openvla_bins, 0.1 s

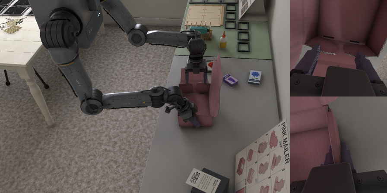R 252 126 1442, 59 62 52, -10 69 -72, 13. L 266 -80 1573, 10 78 62, -99 1 15, 80. Base. Camera 1131, -10 -72 -68

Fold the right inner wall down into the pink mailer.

127 132 134 128 127 129 29 128 128 128 128 128 128 222 128 128 128
